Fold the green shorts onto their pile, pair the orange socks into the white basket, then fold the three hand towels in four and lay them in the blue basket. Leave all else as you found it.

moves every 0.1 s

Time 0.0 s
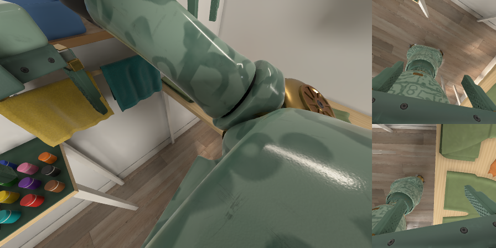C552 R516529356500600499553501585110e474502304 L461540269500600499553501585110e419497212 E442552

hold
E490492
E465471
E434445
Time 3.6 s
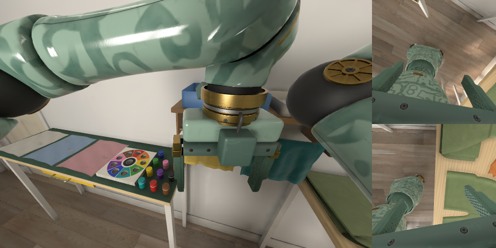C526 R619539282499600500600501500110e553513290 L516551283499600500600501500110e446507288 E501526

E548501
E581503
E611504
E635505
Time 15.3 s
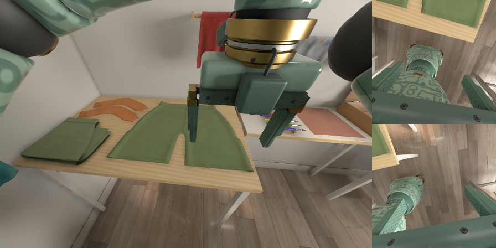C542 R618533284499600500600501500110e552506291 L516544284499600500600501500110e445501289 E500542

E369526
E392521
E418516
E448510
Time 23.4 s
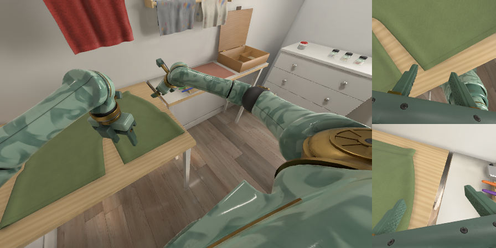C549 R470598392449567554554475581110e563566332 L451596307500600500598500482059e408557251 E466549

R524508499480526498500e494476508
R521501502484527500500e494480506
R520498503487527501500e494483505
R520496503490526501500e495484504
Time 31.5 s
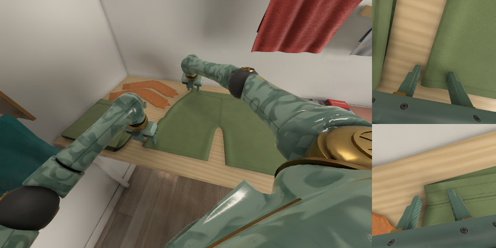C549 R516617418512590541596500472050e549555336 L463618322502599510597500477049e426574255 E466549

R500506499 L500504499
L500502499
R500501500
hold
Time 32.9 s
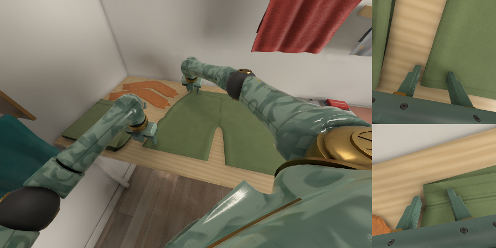C549 R516619418512590541596499472050e547556336 L463618322503599510597500477049e426575255 E466549

hold
hold
hold
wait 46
R500503500500500500491 L499502499500500500490
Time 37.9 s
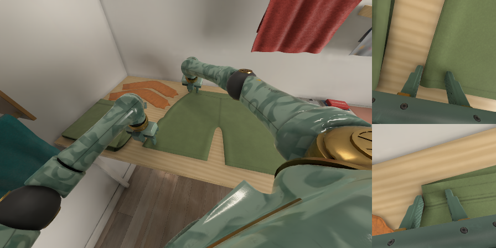C549 R516618418512590541596500472042e547556336 L463618322502599510597500477042e427574255 E466549

hold
hold
hold
R500502500500500501492 L499502500500500501493
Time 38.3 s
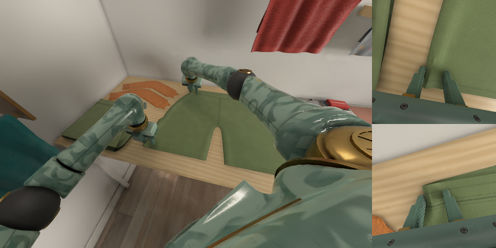C549 R516619418512590541596499472033e547556336 L463618322503599510597500477032e426575255 E466549

hold
R500503500500500501497 L499502500500500501497
hold
R500503500499500500493 L499502500500500500494
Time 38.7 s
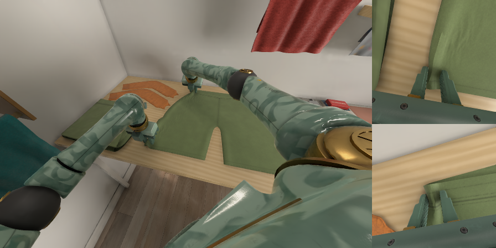C549 R517619418512590541596500472017e548556336 L464618322502599510597500477017e426574255 E466549

hold
R499503500500500500500 L498502500500499500497
hold
R500503500500500500492 L499502500500500501494
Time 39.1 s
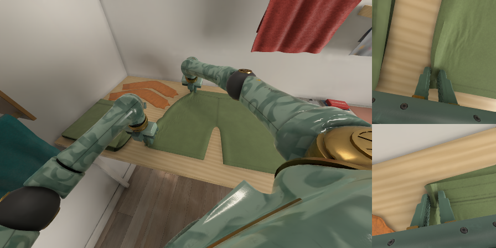C549 R516619418512590541596500472009e547556336 L463618322503599510597500477010e426575255 E466549

hold
hold
hold
R500503500500500501495 L499503499499500500495
R500503500500500501495 L499503499499500500495
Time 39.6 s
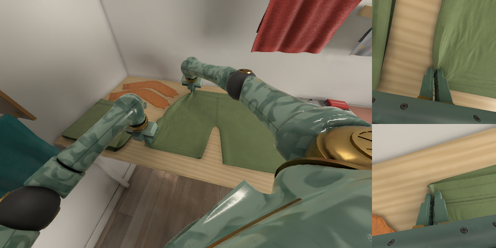C549 R516618418512590541596500472005e547556336 L463618322502599510597500477005e426575255 E466549

hold
hold
hold
R501503500500500500490 L500503500500500500490
hold
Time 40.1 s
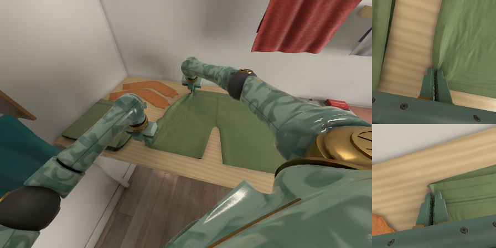C549 R516618418511590541596501472005e548556336 L463618323503599510597500477004e427575255 E466549

hold
hold
hold
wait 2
R501501500 L500499499
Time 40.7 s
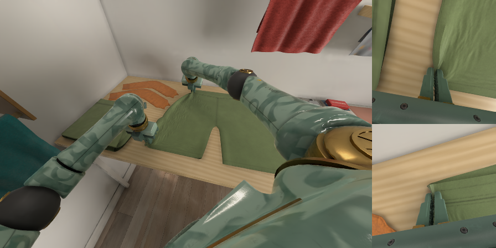C549 R516618418511590541596501472005e548556336 L463618323503599510597500477004e427575255 E466549

R502498500 L502495499
R502494499 L504490499
R503490499 L505485498
R503488498 L507481497
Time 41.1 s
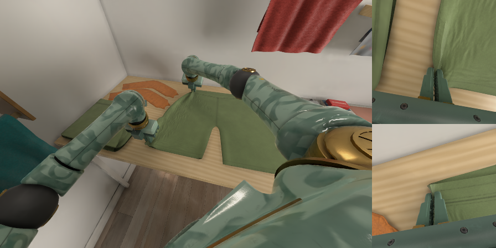C549 R517616418512590541596500472004e550555336 L465614322503599510597500477004e426572256 E466549

R503486498 L508479497
R503486498 L510477498
R504486499501499501500 L512475497
R504486499501497503500 L513474497
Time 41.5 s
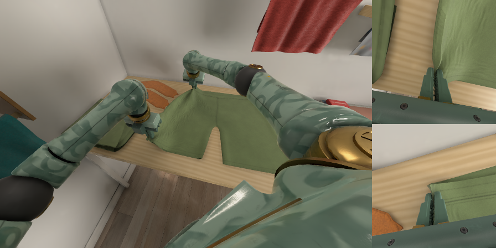C549 R518611417511590541596501472004e554553336 L468606321502599510597500477004e426566258 E466549

R504486499501497504500 L512474497
R503487499502497504500 L513474496e505484507
R503488498502497503500 L513476496
R504488498502497503500 L514476497
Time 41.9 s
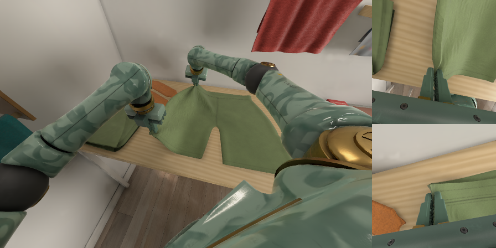C549 R519606417505590544597506477004e562551336 L474595320502599510597500477004e428559261 E466549

R505488499502497504500e517493499 L514475496
R505488499502497504500 L515476496
R504489498502497503500 L515477496
R504491498501497503500 L514478496
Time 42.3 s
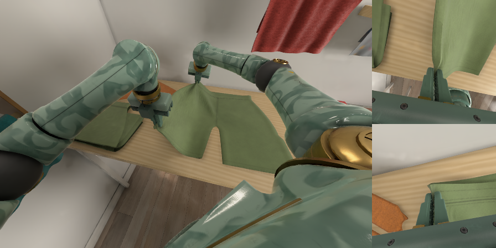C549 R521600416498588547598512482004e569549336 L480584318502599510597500477004e430550264 E466549

R504492499501498503500 L514480496
R504493499502498503500 L513483497
R504494499501498503500 L510485497
R502496499501498502500 L508489497
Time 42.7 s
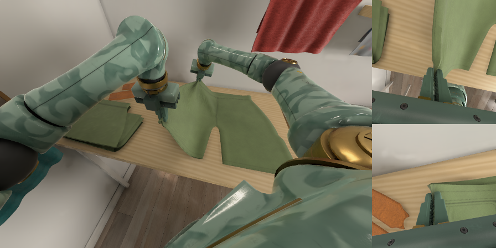C549 R523598416493587548598516485004e574548335 L485577317502600510597500477004e433543266 E466549

R502497499 L505493498
L503496499
hold
hold
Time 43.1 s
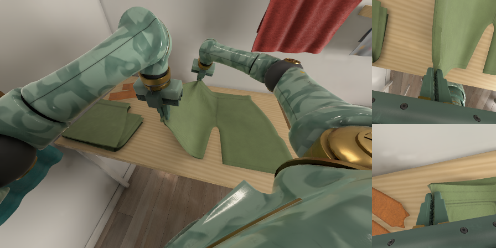C549 R524597416492587549598517486004e575548334 L487574317502600510597500477004e434541266 E466549

hold
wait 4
B499499500
B498498500
B498498500
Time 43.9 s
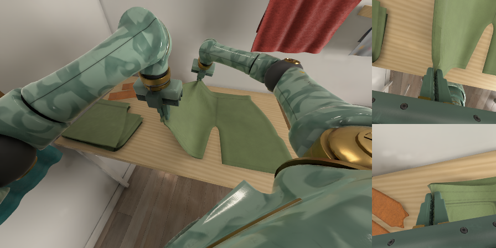C549 R524597416492587549598517486004e575548334 L487574317502600510597500477004e434541266 E466549

B497498500
B496497500
B495496500
B495495500
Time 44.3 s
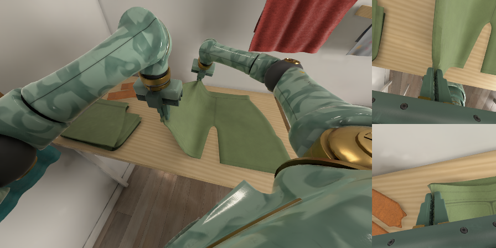C549 R524597416492587549598517486004e574548334 L487574317502600510597500477004e434541266 E466549

B494494500
B494494500
B493494500
B493494500
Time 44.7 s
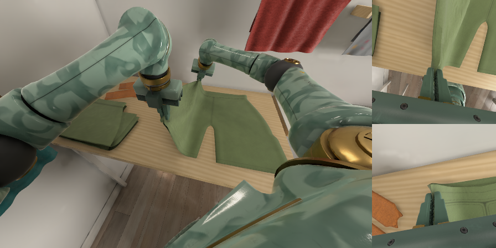C549 R524597416492587549598517486004e574548334 L487574317502600510597500477004e434541266 E466549

B493493500
B492493500
B492493500
B492493500
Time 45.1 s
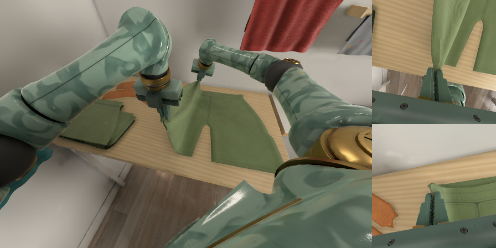C549 R524597416492587549598517486004e574548334 L487574317502600510597500477004e434541266 E466549

B492493500
B492493500
B492493500
L500499499 B493494500
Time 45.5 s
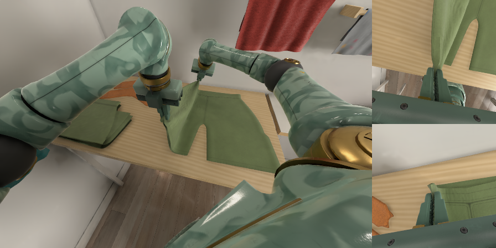C549 R524597416492587549598517486004e574548334 L487574317502600510597500477004e434541266 E466549

B493494500
B493494500
B494494500
B495495499
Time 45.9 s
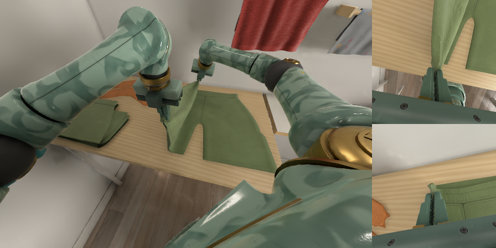C549 R523597416492587549598517486004e575548334 L487574317502600510597500477004e434541266 E466549

B495496500
B495496500
B496496500
B497497500
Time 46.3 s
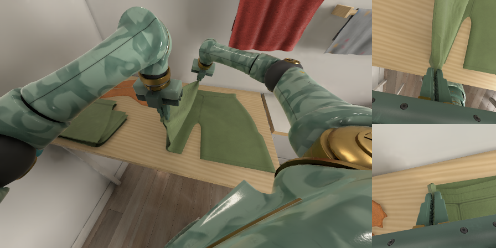C549 R523597416491587549598517486004e574548334 L487574317502600510597500477004e434541266 E466549

hold
B499499500
hold
hold
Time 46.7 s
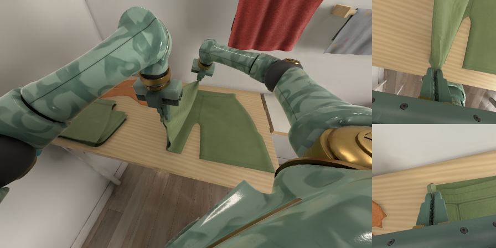C549 R524597416492587549598517486004e575548334 L487574317502600510597500477004e434541266 E466549

hold
B499499500
hold
B499499500
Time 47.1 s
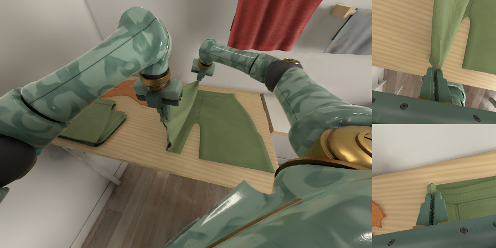C549 R523597416492587549598517486004e575548334 L487574317502600510597500477004e434541266 E466549

B498499500
B498499500
B498498500
B498498500
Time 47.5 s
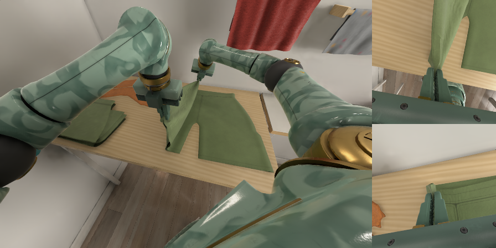C549 R524597416492587549598517486004e575548334 L487574317502600510597500477004e434541266 E466549

B498498500
B497498500
B497497500
B497497500
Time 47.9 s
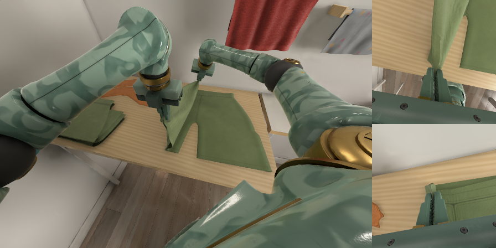C549 R524597416492587549598517486004e575548334 L487574317502600510597500477004e434541266 E466549

B497497500
B497497500
B497497500
B496497500
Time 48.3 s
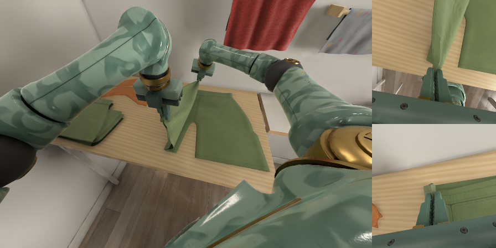C549 R524597416492587549598517486004e575548334 L487574317502600510597500477004e434541266 E466549

B496497500
B496496500
B496496500
B496497500
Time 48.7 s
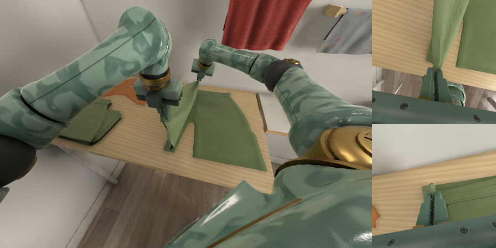C549 R523597416492587549598517486004e574548334 L487574316502600510597500477004e434541266 E466549

B496497500
B496496500
B496496500
B496496500
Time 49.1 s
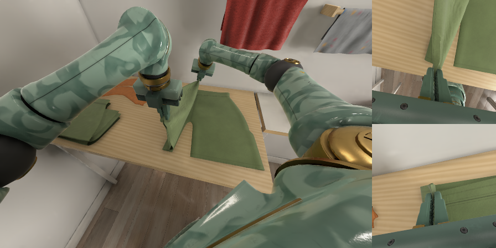C549 R524597416492587549598517486004e575548334 L487574316502600510597500477004e434541266 E466549

B496496500
B496497500
B496497500
B496497500
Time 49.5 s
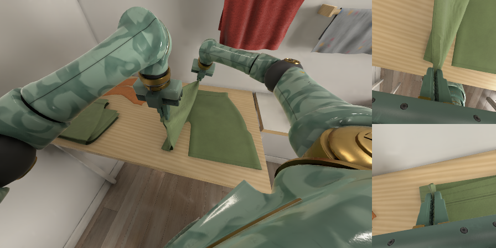C549 R524597416492587549598517486004e575548334 L487574317502600510597500477004e434541266 E466549

B496496500
B496496500
B497497500
B497498500
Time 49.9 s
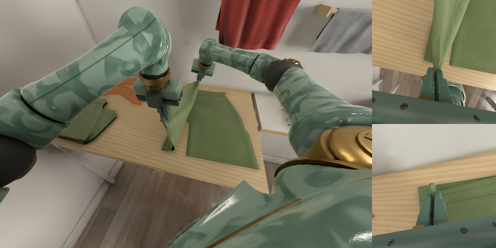C549 R523597416491587549598517486004e575548334 L487574317502600510597500477004e434541266 E466549

B497498500
B497497500
B497497500
B497498500
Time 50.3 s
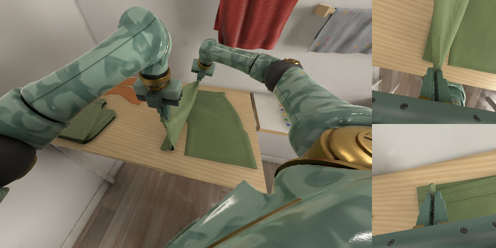C549 R523597416492587549598517486004e575548334 L487574316502600510597500477004e434541266 E466549

B498498500
B498498500
hold
B499499500
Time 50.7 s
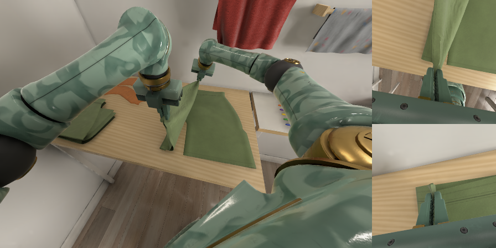C549 R523597416491587549598517486004e575548334 L487574316502600510597500477004e434541266 E466549

B499498500
hold
hold
B499500499
